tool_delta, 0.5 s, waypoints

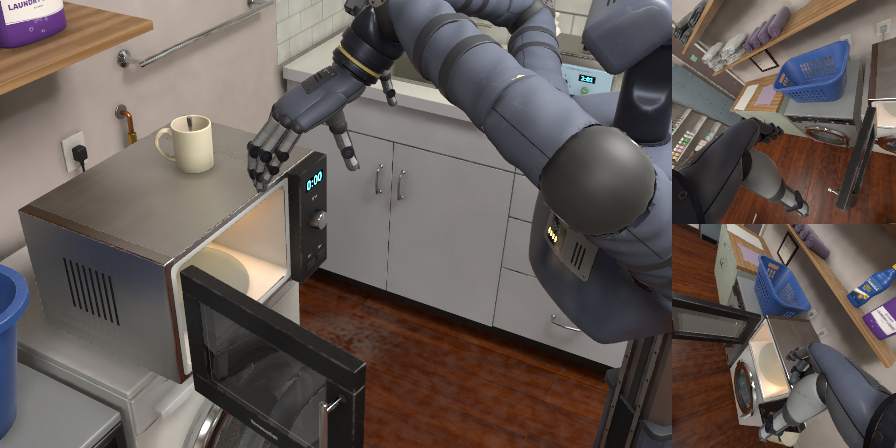R 44 562 1256, 0 100 0, -96 0 -26, 79, tips 15 -12 123, 17 106 124, 4 59 107, -12 60 112, -25 74 109. L -34 460 839, 0 100 0, 96 0 26, 96, tips 15 12 123, 21 -106 124, 4 -106 125, -13 -107 122, -28 -104 102. Camera 1913, 0 54 84, 100 -1 0

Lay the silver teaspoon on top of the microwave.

R500500500500500500491t500500500i498498500m502484467r502480454l504464452 L500500500
